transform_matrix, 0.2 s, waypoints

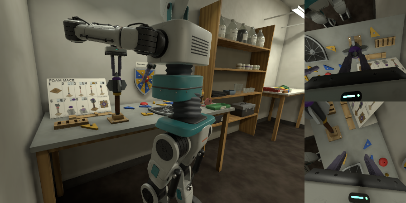R 463 -135 1019, 26 29 -92, 75 -66 0, 75. L 428 133 1073, 0 0 -100, 27 96 0, 27. Base. Camera -383 644 1100, 67 -71 -21, -72 -69 3
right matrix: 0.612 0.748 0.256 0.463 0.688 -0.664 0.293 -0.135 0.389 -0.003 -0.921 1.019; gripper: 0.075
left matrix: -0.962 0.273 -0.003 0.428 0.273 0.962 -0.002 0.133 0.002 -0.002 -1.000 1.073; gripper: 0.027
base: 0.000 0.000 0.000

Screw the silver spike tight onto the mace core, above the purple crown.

right matrix: 0.613 0.748 0.255 0.463 0.689 -0.664 0.293 -0.135 0.388 -0.003 -0.922 1.019
left matrix: -0.745 0.667 -0.003 0.428 0.667 0.745 -0.001 0.133 0.002 -0.003 -1.000 1.070; gripper: 0.017
